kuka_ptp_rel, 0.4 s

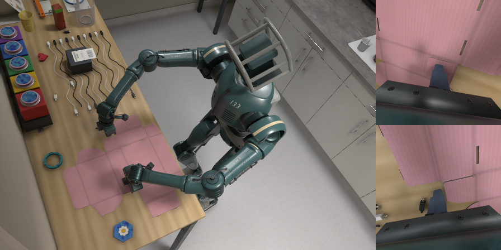R joints 85 23 -104 57 -84 75 -147, 588 -189 12, -2 0 -100, -1 100 0, 0. L joints 85 20 -104 61 -73 64 -142, 580 85 21, 1 -27 -96, -2 96 -27, 0. Torso joints 416. Base. Camera 801 602 1415, -36 -42 -83, -89 43 17

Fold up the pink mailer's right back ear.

R: PTP_REL {A1 0.43, A2 -0.21, A3 0.01, A4 1.32, A5 -0.22, A6 0.06, A7 1.87}
L: PTP_REL {A1 0.04, A2 0.11, A3 -0.01, A4 0.18, A5 -0.03, A6 -0.05, A7 0.07}
L: GRIP(1.1)
